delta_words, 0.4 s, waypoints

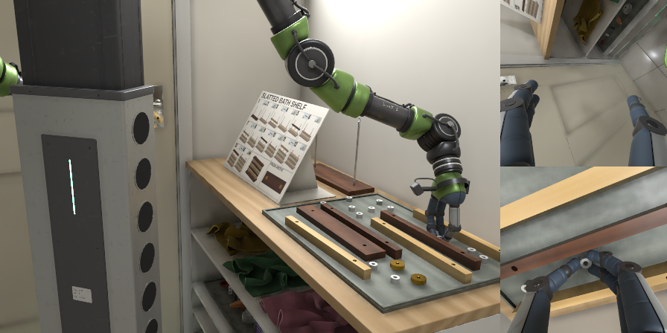R 448 449 1003, 0 100 0, -15 0 99, 8, tips 0 -12 147, 12 13 147, -12 13 147. L -410 409 1339, 34 64 69, -28 77 -58, 126, tips 0 75 145, 12 -74 147, -12 -74 147. Base. Camera 475, 0 28 96, 100 -2 0

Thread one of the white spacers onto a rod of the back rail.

R left 3 up 22 away 9 ccw 2 close 8t500508495i500494497m500494497 L right 1t500500500i500500500m500500500 B500500500
